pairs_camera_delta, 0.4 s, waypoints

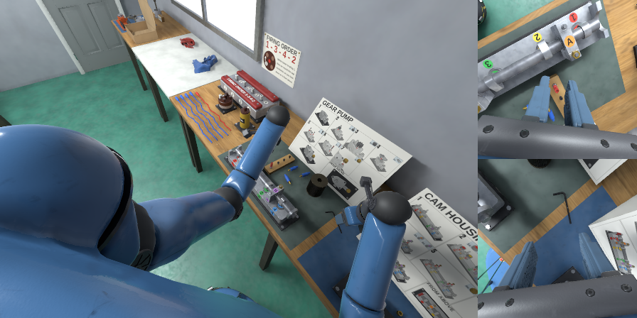R 356 192 679, 9 37 92, 99 -11 -5, 61. L 95 -34 875, -13 45 88, 7 -89 46, 24. Base. Camera 846, 0 -62 -78

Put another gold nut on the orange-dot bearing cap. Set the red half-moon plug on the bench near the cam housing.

R: position x=+90 y=+70 z=-56 rotation rx=+0.0 ry=+10.4 rz=+8.8 grip=+3 | L: position x=+30 y=+31 z=-25 rotation rx=+3.2 ry=-12.2 rz=-29.0 grip=+4 | base forward=+0 left=+0 turn_left=+0.0
